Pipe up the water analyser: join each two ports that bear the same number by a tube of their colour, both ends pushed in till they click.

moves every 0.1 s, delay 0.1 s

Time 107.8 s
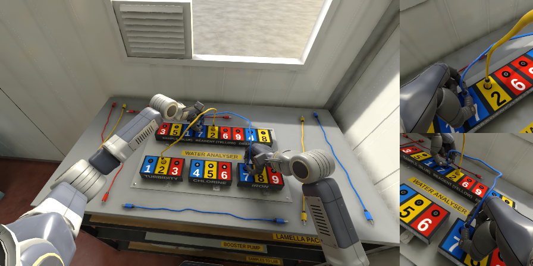C547 R539632329467595501492496600002t518534606i518558609m507545562r490543556l478542551e582628242 L500633378536593494473504404003t520467607i519443608m507455563r490457556l478458551e423603299

R500497498t500496500i500504500 L500495498500500500500t500505501i499496499
R500494498499500501500t500494501i500506499m500499503r500499502l500499501 L500492498499500501500t499505500i499494499m500501503r500501502l500501501
R500491499498500501500t500498500i499504499m500499506r500496504l501497503 L499489499499500502500t499501499m500500506r500500504l501503503
R500489499498500501500r500499505l500499504 L499487499498500502500t498499499m500502507r500501503l500501504
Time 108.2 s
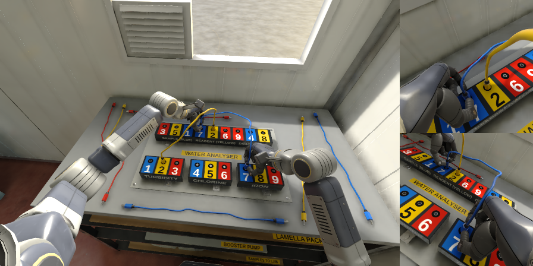C547 R539631329467594501492497600009t517530607i518562609m507545563r490543556l478542551e583627243 L500631378536593493473503404010t520472608i518439607m507456564r490457556l478458551e423602299

R500490499498500501500m500500506r500499503l500499503 L500488499498500502500m500500506r500502506l501502504
R500492499498500501500m500500506r500500506l501499505 L500491499499500502500m500500505r500502505l501501506
R500496499 Lr500500504
Rm500500503r500500504l501499504 Lr500500502l500500503
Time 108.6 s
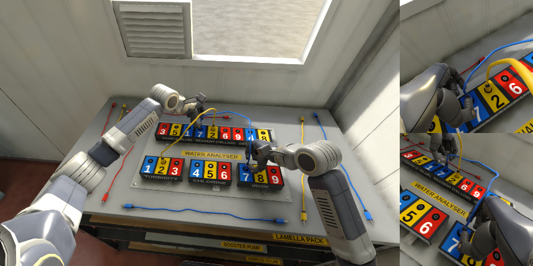C547 R539627329466594498492500600010t517529607i517565608m507544571r490541561l478540556e586625247 L500626378533594491473500404010t518471607i518436607m507457572r490459563l479461556e424599302

Rr500500502 Lm500500501r500500502
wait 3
R500500499
hold
R500500499
L500499499
R500500499
hold
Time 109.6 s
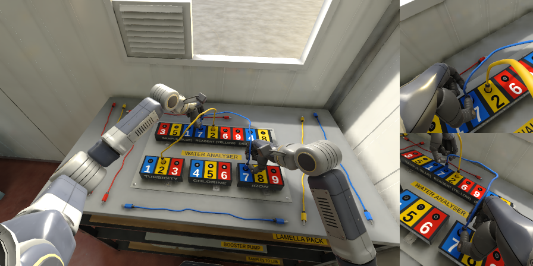C547 R539627329465594497492500600010t517529607i517565608m507544574r490540566l479539560e586625247 L500626378533594491473500404010t518471607i518436607m507457574r490459566l479461559e424599302

Rt501505500i501495500 Lt500495500i501504501
hold
Rt500504500i500495500 Li501505500
Ri501495500 Li500506500
Rt500501500i501495500 Li500505500
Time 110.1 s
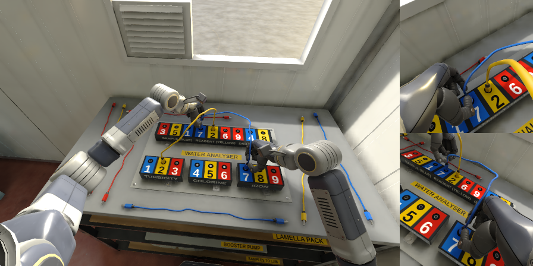C547 R539627329465594497492500600003t518534607i518560608m507544574r490540566l479539560e586625247 L500626378533594491473500404004t518466607i519439608m507457574r490459566l479461559e424599302

Rt500501500i501495500 Lt499498500i500505500
Rt500503500i500495500 Lt500497500i501505500
Rt500503500i500495500 Li501505499
Rt500504500i501495499 Lt500497500i501505499
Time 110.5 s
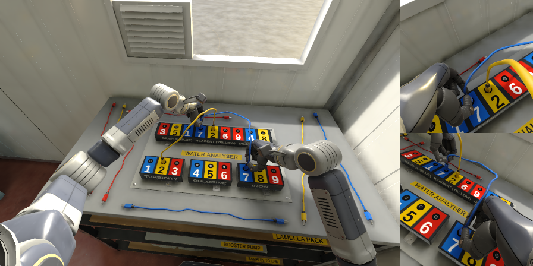C547 R539627329465594497492500600000t518536607i519554608m507544574r490540566l479539560e586625247 L500626378533594491473500404000t518464607i519446609m507457574r490459566l479461559e424599302

Ri501495498 Lt500496499i501505498
Rt500505499i500499499 Lt500495499i500503499
Rt500506496i501494496 Lt500494496i501506496
Rt502516489i504484488m500500498r500500498l500501498 Lt502483489i503516488m500500498r500500498l500500498
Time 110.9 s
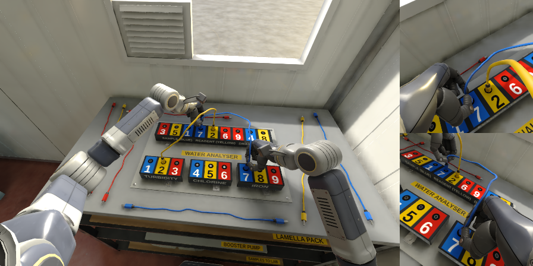C547 R539627329465594497492500600000t518538607i519553609m507544574r490540566l479539560e586625247 L500626378533594491473500404000t518463607i519447609m507457574r490459566l479461559e424599302

Rt504524481i506476480m500500497r500500497l501500497 Lt504475481i506524480m500500497r500500497l501500497
Rt504526479i506475477m500500497l501500497 Lt504473478i506526477m500500497
Ri506475478m500500497r500500497l501500497 Lt504473479i506525478m500500497r500500497l501499497
R500500498m500500497r500500497 L499499499m500500497r500500497
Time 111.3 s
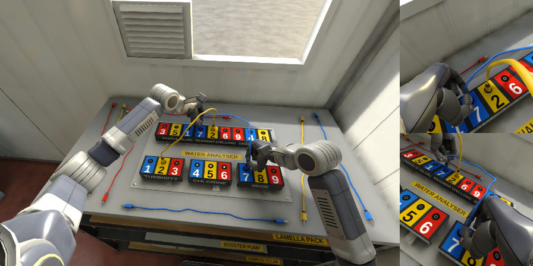C547 R539627329465594497492500600000t518539606i519552608m507544571r490540563l479539557e586625247 L500626378533594491473500404000t518462606i519448608m507456571r490459563l479461557e424599302

R500501499m500500497l500500498 L499501499t504474480m500500497l500500498
R500504499t504526479m500500497r500500497l500500498 L500503499m500500497r500500497l500500498
R499506499m500500497l500500498 L500506499m500500497l500500498
R499509499m500500497r500501497l500501498 L500509498m500500497r500499497l500499498
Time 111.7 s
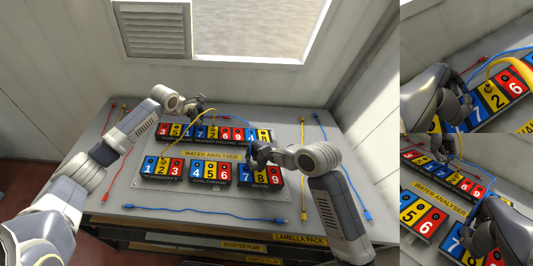C547 R539627329465594498492499600000t518539606i519553608m507544568r490540560l479539554e586625246 L500627378533594491473500404000t518461606i519448607m507456568r490459560l479460554e424599302

R499512500m500500497 L500511498i506525479m500500497l500499498
R499514500m500500497l500501499 L501514498i506525480
R498514500t504525481m500501498r499501499l500501499 L502516498m500499498r499499499l500499499
R498514501r499501499 L501518499t503475482r499499499
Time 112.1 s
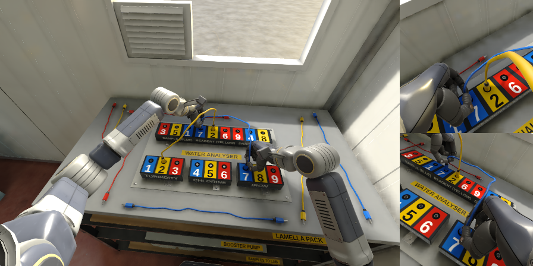C547 R539628330465594499492498600000t518540605i519553607m507544563r491541557l479540552e585626247 L501628379534594492473502404000t519461604i519447606m507456564r491459557l478459551e424600303

R498514502i506474480l500501499 L500519501t503475483i506525482
R500510502r500501499l500501499 L499519501r500499499
R501510501 L498515500
R502510500r500501499 L497515499
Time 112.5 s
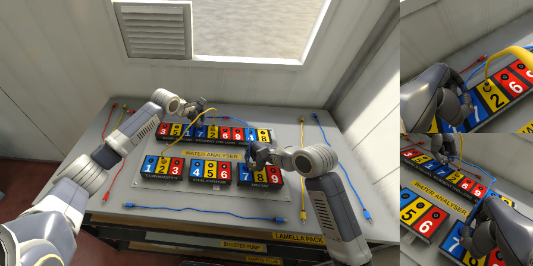C547 R539629331465594499492498600000t518540605i519553607m507545563r490542556l478541551e585626247 L501629380534594493473502404000t519461603i519447605m507455563r490457556l478459551e425601303

R502510498 L497515497
R501510498 L498515496
R499510497e499501496 L500515496
R499510498e500501497
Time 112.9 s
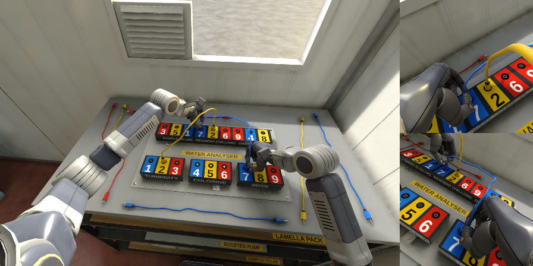C547 R539629330465594499492498600000t518540605i519553607m507545563r490543556l478542551e584627245 L500629379534594493473502404000t519461603i519447605m507455563r490457556l478459551e424601302

R499510499e498501498 L500515497e499501499
R499510500e497502498 L500515498
Re496502497
hold
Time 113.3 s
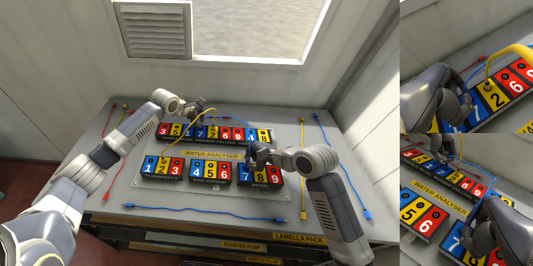C547 R539629330465594499492498600000t518540605i519553607m507545563r490543556l478542551e585626246 L500629379534594493473502404000t519461603i519447605m507455563r490457556l478459551e424600302

hold
hold
R500502499 L500503498
R501495499 L501492499
R502494499 L501492499
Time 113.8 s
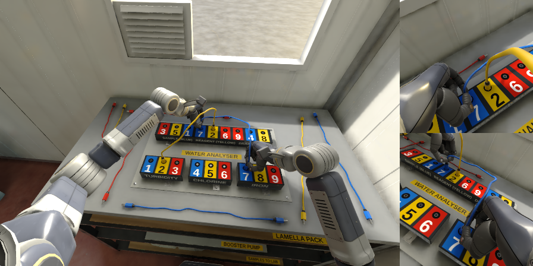C547 R539629329465594498492500600000t518540605i519553607m507545563r490543556l478542551e586625246 L500628379533594491473501404000t519461605i519447606m507455563r490457556l478459551e424600302

Rt504525480i506474478 Lt503474481i506525480
R501499497 L500498498t503476483i506523482
R500502498t504526479i507474477 L500501498t503479486i505521485m500499499r500499499l500499499
R501502498 L500501498t502483489i504517488m500499498r500499498
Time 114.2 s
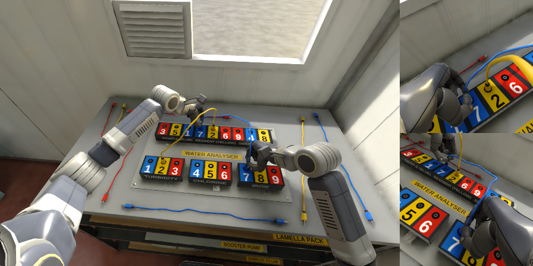C547 R539628329465594497492500600000t518540606i519553608m507545563r490543556l478542551e586625245 L500628378533594491473500404000t518462606i519448608m507455563r490457556l478458551e424599301

Lt501487493i503514492
L501501499m499500500
Lm500500501r500500501
Lt501485491i503515490
Lt502482489i504517488
Rt504525479 Lt502481488i504518487l500501501
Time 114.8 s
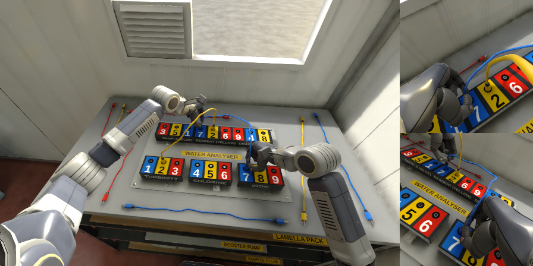C547 R540628329465594497492500600000t518540606i519553608m507545563r490543556l478542551e586626245 L501628378533594491473500404000t518462606i519448608m507454562r490457555l478457550e424599302

R501501499t502517487i504482486m500500502r500499502l500499501 L499501499t500490497i501508496m500501503r500501502
R503501499t500501497i500501496m500499505r500498507l501498505 L498501499t498511507i498487506m500502507r500502505l501501504
R504501499t499486500i498515499m500497508r500498506l501498508 L497500499t496522508i496471508r500504507l501502506
R505499500t499484501i498517500m499499508 L497500500t496528507i496467507m499501508r500502508
R505496500t499484502i498516501r500500502 L498497500t497520503i498479502m499500506
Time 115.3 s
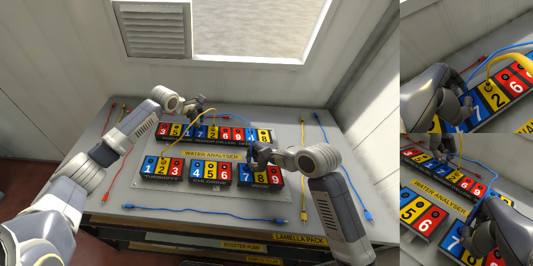C547 R540629329466594497492500600000t518538605i519557606m507544568r490541561l479540555e586626245 L500628378533594491473500404009t516471612i517436613m507456568r490459560l478459554e424599301

R504493499t500494501i499506501m500501504r500500502l500500502 L497494500t499509501m500500505l500500502
R506485499t500499500i500501500r500500502 L495492500t501502500i500500499
R508477500i500498500r500500502 L493489501t501500500i500501500m500500501r500500501l500500502
R510467500r500500502 L492483502t501500500
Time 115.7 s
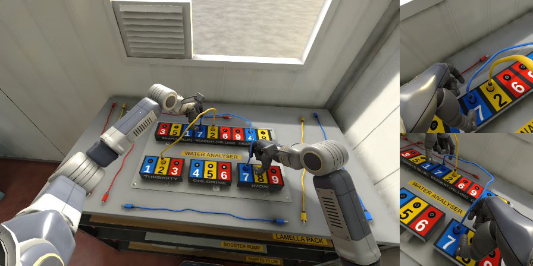C547 R543625329465594497492500600019t517524607i517571608m506544574r490540564l479539559e588624247 L498626378533594491473500404039t514490615i515416615m506457574r490460565l478460558e423599301

R511458500 L492478502
R510452500e527469529 L493474501
R508449499 L493470500l501501501e495484507
R503454496 L493468500e495481508
